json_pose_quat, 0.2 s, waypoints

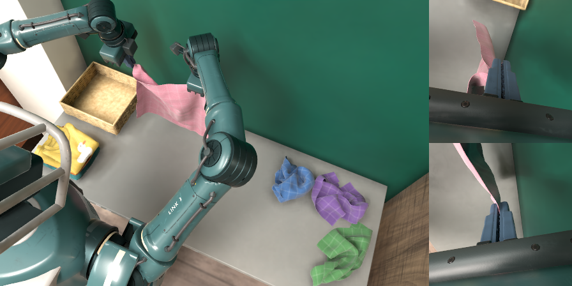R 553 -166 1113, 20 5 -98, 98 1 20, 2. L 549 67 1117, 22 -6 -97, 98 1 22, 2. Base. Camera -14 -397 1911, 46 15 -88, 39 -92 5
{"right": {"position": [0.553, -0.166, 1.113], "rotation": [0.056, 0.698, 0.709, 0.087], "gripper": 0.002}, "left": {"position": [0.549, 0.067, 1.117], "rotation": [0.097, 0.700, 0.705, 0.057], "gripper": 0.002}, "base": [0.000, 0.000, 0.000]}

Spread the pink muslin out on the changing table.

{"right": {"position": [0.572, -0.179, 1.102], "gripper": 0.000}, "left": {"position": [0.568, 0.068, 1.109], "rotation": [0.097, 0.701, 0.705, 0.058], "gripper": 0.000}}
